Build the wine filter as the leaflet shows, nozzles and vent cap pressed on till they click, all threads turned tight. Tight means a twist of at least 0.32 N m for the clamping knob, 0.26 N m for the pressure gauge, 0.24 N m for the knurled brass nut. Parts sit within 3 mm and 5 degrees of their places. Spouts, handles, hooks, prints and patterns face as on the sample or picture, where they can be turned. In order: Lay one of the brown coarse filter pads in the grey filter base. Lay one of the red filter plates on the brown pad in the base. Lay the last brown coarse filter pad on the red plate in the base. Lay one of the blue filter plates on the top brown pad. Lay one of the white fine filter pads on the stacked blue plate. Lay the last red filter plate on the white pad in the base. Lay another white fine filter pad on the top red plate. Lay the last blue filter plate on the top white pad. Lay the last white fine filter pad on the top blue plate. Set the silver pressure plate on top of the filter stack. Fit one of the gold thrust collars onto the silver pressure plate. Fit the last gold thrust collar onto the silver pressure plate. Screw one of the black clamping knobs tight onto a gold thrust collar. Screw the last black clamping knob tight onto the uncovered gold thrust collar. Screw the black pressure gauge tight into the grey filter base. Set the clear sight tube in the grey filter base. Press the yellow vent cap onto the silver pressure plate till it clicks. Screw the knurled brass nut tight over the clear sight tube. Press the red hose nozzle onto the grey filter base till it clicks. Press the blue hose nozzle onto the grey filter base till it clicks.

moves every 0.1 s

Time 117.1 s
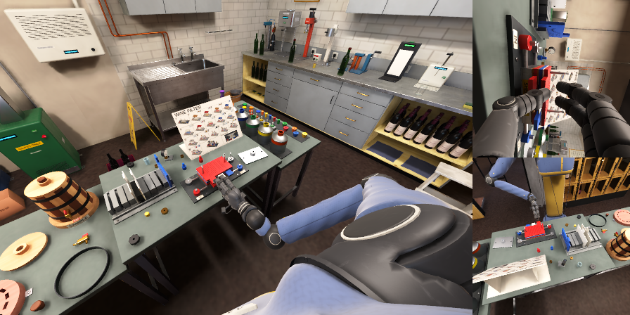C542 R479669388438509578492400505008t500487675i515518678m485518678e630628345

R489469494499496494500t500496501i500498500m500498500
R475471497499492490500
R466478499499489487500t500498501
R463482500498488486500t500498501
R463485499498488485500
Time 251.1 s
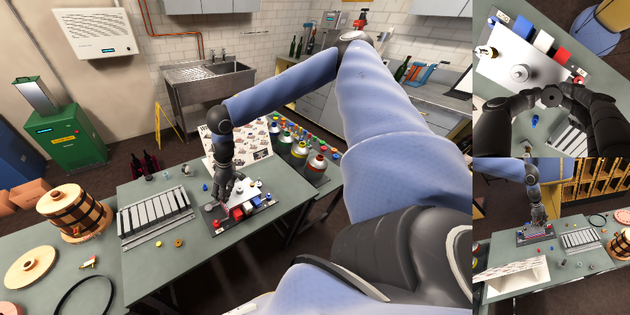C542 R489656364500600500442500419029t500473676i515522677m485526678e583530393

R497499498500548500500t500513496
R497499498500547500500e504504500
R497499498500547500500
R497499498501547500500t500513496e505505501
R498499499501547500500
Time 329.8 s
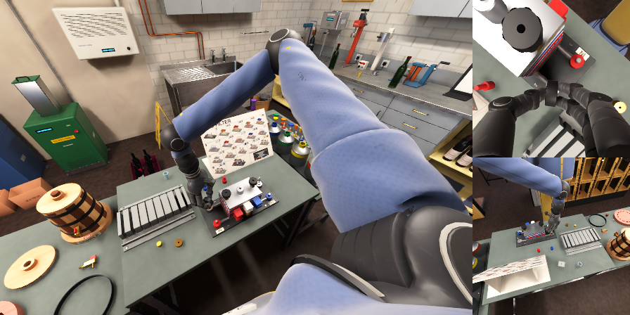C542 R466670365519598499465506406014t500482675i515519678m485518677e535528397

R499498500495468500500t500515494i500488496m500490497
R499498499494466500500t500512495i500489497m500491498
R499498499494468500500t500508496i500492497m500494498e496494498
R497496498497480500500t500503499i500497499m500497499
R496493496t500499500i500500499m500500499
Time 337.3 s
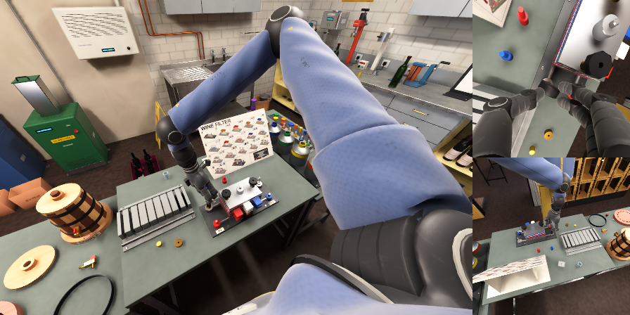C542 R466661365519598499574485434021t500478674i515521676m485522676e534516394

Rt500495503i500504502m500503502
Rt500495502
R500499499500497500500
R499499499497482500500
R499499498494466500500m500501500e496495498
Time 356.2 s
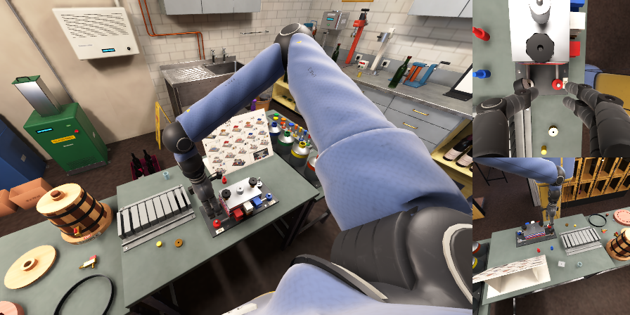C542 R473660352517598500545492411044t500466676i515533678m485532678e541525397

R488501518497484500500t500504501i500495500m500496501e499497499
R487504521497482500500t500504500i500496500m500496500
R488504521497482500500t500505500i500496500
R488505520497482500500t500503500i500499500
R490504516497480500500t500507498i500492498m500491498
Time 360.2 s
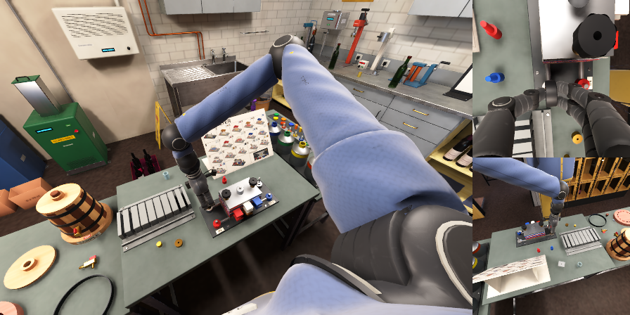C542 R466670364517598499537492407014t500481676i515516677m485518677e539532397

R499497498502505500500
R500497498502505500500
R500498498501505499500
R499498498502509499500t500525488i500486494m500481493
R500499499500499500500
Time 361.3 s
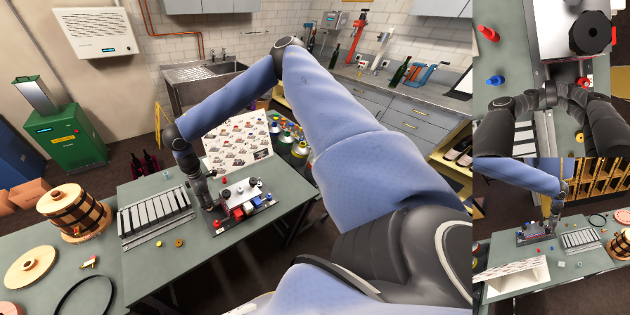C542 R467670364517599499531494405015t500480676i515516677m485519677e540533398

Rt500524489i500487495
R501498498501502499500
hold
hold
R500499499500500500500i500489496
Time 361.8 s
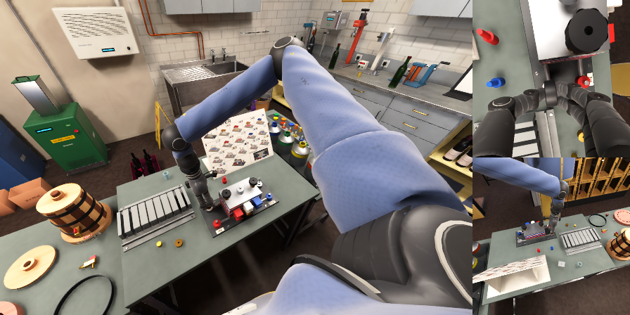C542 R467670364517599500529495404015t500480676i515515677m485519678e540533398

hold
hold
hold
R499499499500500500500
hold
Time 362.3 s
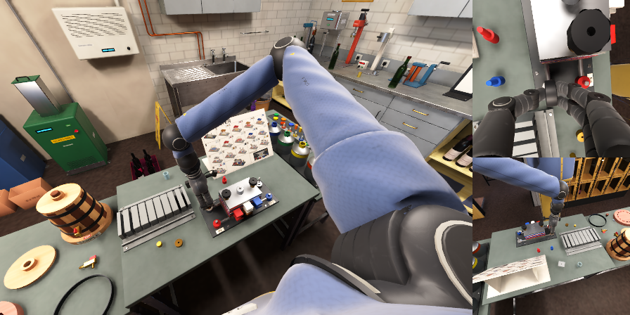C542 R466670365517599499531494405015t500480676i515516677m485519678e540533398

hold
hold
R500498498501502499500t500517493i500492497m500486495
R501497498t500505498i500497499m500496499
Rt500499500i500501500m500501500
R501497498501499500500t500498500i500502500m500502500
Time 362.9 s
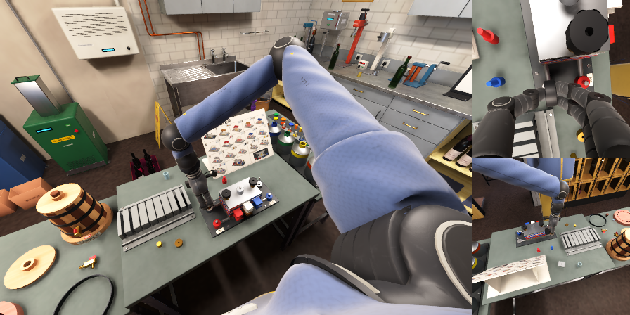C542 R467670364517598499530494405017t500479676i515516677m485520678e540533398

R500498498501498500500t500497500i500504500m500503500
R500498499500497500500i500504500m500503500
R500495499t500498499
R499491499500498500500i500503500
R499484499t500499500i500503500
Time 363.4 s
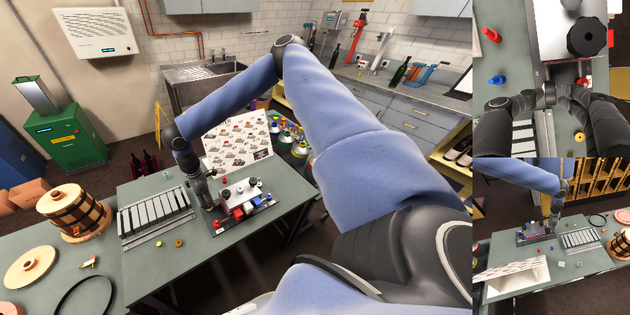C542 R467668364517599500534495406025t500475676i515521677m485524678e540531398

R499477499t500496501i500507501m500504500e502477496
R494476503500501503500t500493501i500509501m500507500e509476496
R486478509500501507500e520487498
R475484519500500511500e524498500
R466489527500500512500t500498500i500502500m500502500e518504501
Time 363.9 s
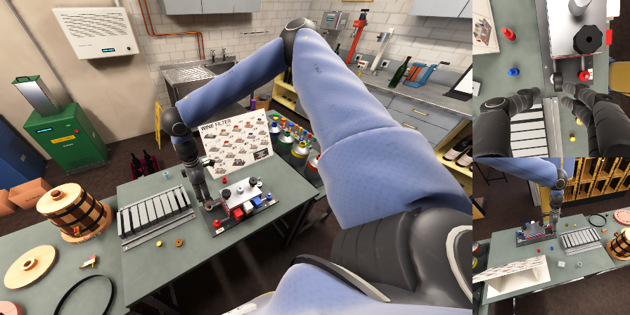C542 R460657370507600501534498406039t500468677i515530678m485530678e546522397

R461495531500501508500e498506501
R458501532e480507501
R457505531e471510501
R457507531e467510500
R458508532e467510499
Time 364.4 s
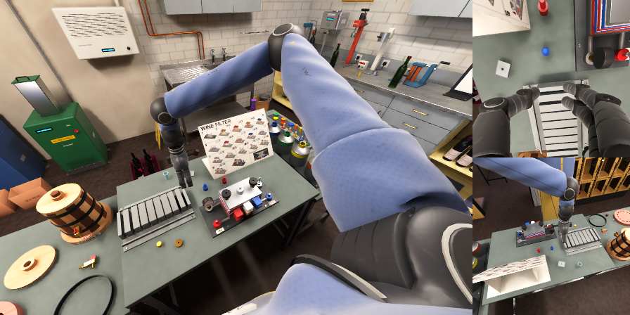C542 R438658388501600500534500406041t500467677i515531678m485531678e535526396

R460510532e465514498
R460511532e462513496
R459511532
R459511531501501501500
R460511531
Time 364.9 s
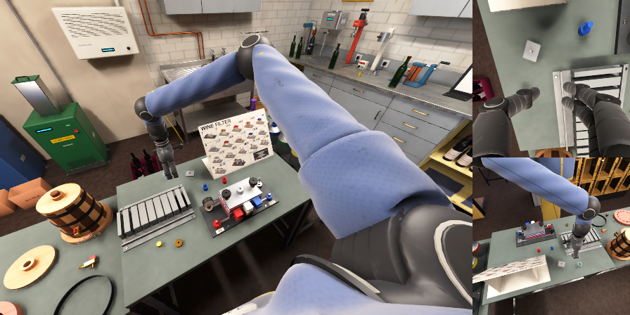C542 R415665406500600499533499406041t500467677i515531678m485531678e513532393

R461512531
R464513528
R475514519e465516489
R486515510e479513493
R494509503e490510497
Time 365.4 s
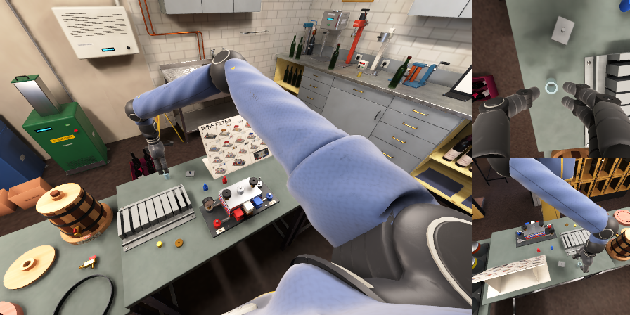C542 R400672420500600499533499406041t500467677i515531678m485531678e495540388

Re495508499
hold
hold
hold
R499506498
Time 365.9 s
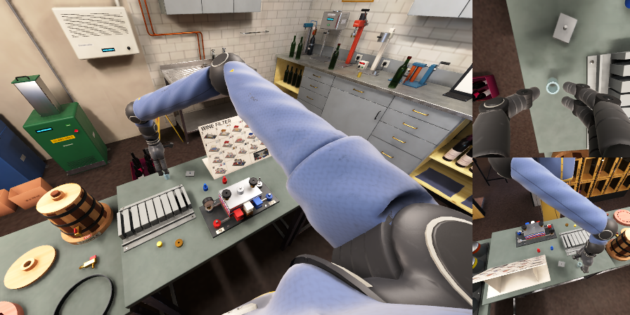C542 R399674420500600500533500406041t500467677i515531678m485531678e495541388

R499513498
R499516498
R499515498
R499512497
R500508498
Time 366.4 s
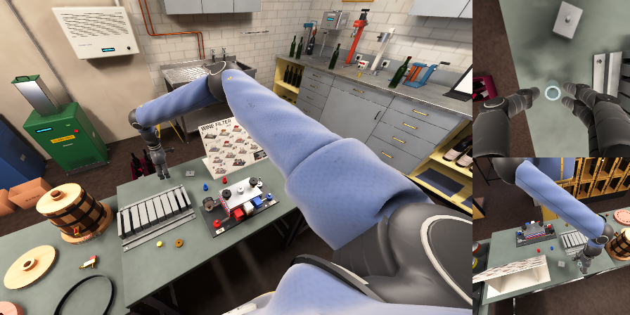C542 R399682419500600500533500406041t500467677i515531678m485531678e493547388

R500504499
R500502499
hold
hold
Rt500505500i500496500m500496500
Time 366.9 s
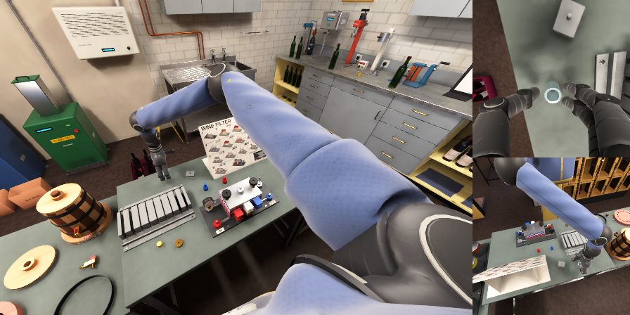C542 R399684420500600500533500406041t500467677i515531678m485531678e493548388

Rt500513500i500488500m500488500
R500499499500500499500i500488500m500488500
Rt500504500i500497500m500496500
Rt500505498i500497499m500497499
Rt500511495i500492497m500492497
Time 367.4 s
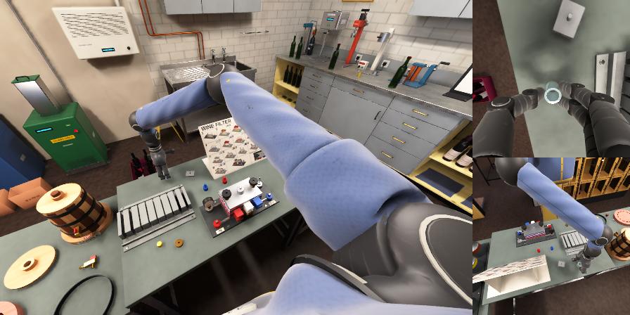C542 R399684420500600500533500406022t500478676i515522678m485522678e492548388

Rt500517493i500487495m500487495
R500498498i500487495
R500497498t500516494m500487495
R500490498i500487496
R500483498
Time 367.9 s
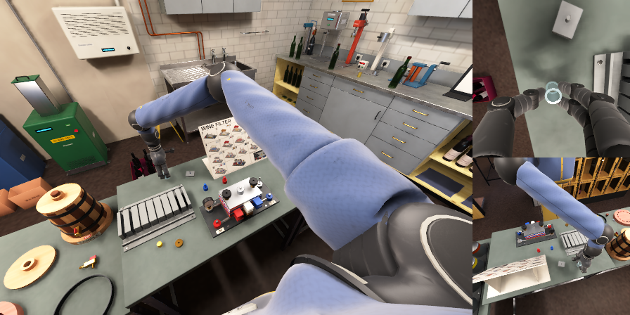C542 R399682419501600500533500406019t500480676i515521677m485521677e493547388

R504480498500499500500
R512481498500498500500
R526485497500495500500
R539488496500491500500
R549489495500489500500e543483512
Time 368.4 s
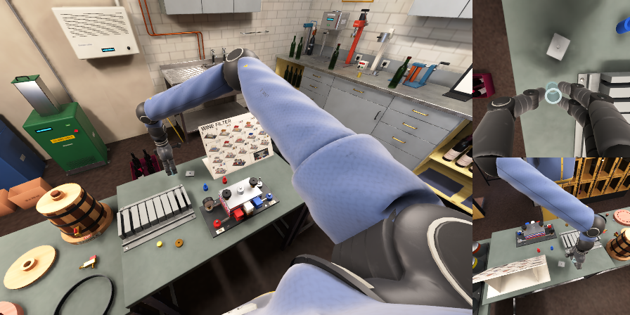C542 R413674418500600501543501410019t500480676i515521678m485521677e505539392

R552488494499489500500e544481510
R552487494499489499500e545483508
R551487494499489499500
R552488494499488499500
R552489494500488500500
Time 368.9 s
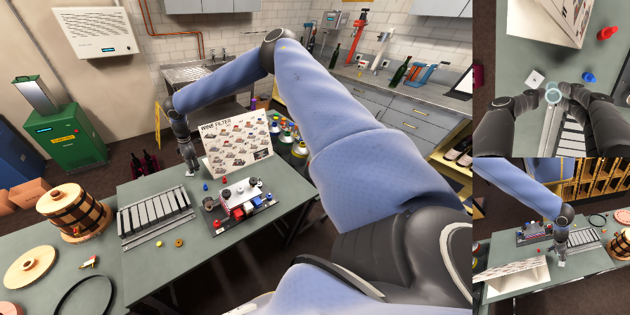C542 R442667415500600501562501421019t500480676i515521678m485521677e533528396

R552489494500489500500e547487501
R552488494499489499500e550497501
R552488494499489499500e554505500
R553490494499489499500
R552488495500489499500
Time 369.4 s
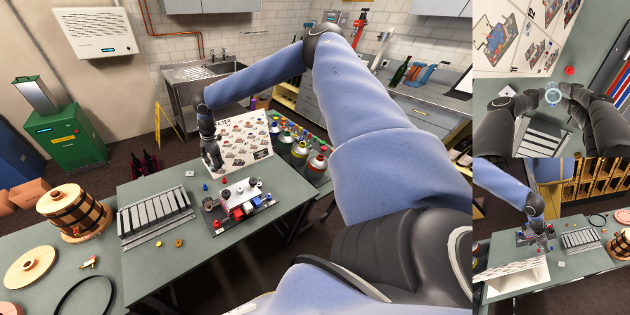C542 R471662413500600501577501436019t500480676i515521678m485521677e563525395

R551487494500489499500e555508493
R551489493499488499500e557512491
R552490494499489499500e554503487
R552490493500489499500e551498484
R551491492500489499500e551499482
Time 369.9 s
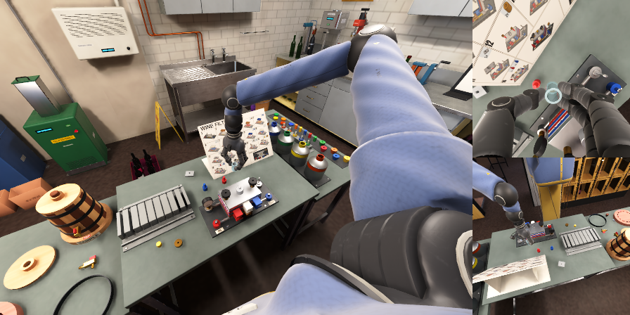C542 R500656409500600501589501455019t500480676i515521678m485521677e594525388

R551494490500490499500
R551496487500490499500
R549500485500491499500
R545504483499492499500
R532508486499494499500
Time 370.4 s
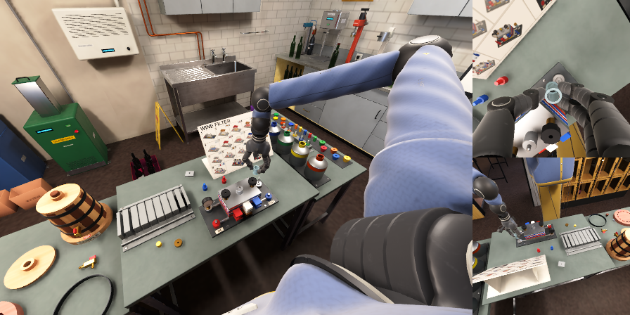C542 R527657402500600500596500471019t500480676i515521678m485521677e621530376

R517511491500497499500
R506508496
R501502498
R500498499500500500500
R500498498
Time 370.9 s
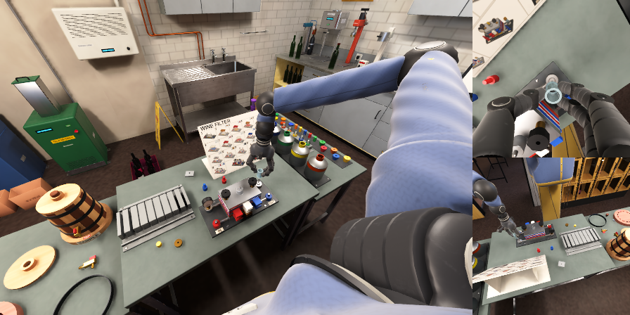C542 R530660401500600500596500473019t500480676i515521678m485521677e625532374

hold
hold
hold
hold
hold
